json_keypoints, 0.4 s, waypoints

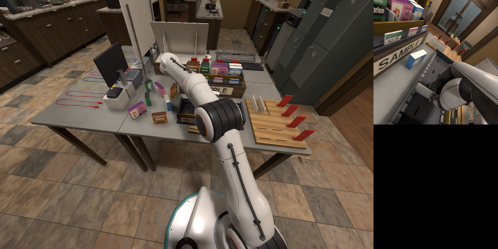R 579 384 46, 0 -2 -100, 27 -96 2, 2, tips 21 54 177, 34 77 179, 9 78 178, -14 61 79, -31 60 72. Base. Camera 11 190 581, 58 26 -77, 41 -91 0
{"arm": {"points": [579.0, 386.6, 166.4, 576.5, 395.0, 46.2, 582.5, 373.5, 46.7], "thumb": [20.9, 54.2, 177.2], "index": [33.9, 77.4, 178.5], "middle": [8.9, 78.2, 178.1], "ring": [-14.4, 60.8, 79.5], "little": [-31.4, 60.0, 72.5]}, "base": [0.0, 0.0, 0.000]}

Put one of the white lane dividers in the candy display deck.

{"arm": {"points": [579.0, 386.6, 166.5, 574.8, 401.1, 46.2, 584.2, 367.4, 46.9], "thumb": [20.8, 47.6, 177.2], "index": [33.4, 84.7, 178.4], "middle": [8.9, 84.6, 178.1], "ring": [-14.4, 56.8, 84.5], "little": [-31.4, 60.0, 76.5]}}
